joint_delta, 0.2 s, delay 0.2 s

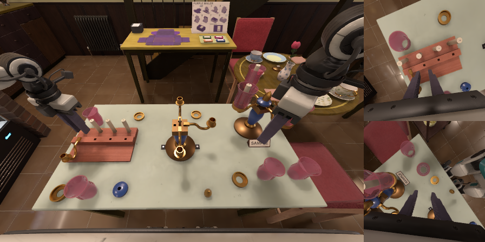R joints 101 62 -88 122 -79 98 -164, 370 -253 227, 0 0 -100, -71 71 0, 45. L joints 93 68 -98 95 -89 84 15, 461 401 125, 0 -1 -100, -21 -98 1, 27. Torso joints 346. Base. Head 0 50. Camera 147 0 550, 64 0 -77, 0 -100 0

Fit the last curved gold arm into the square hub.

L464527499414493468501500 B500500500
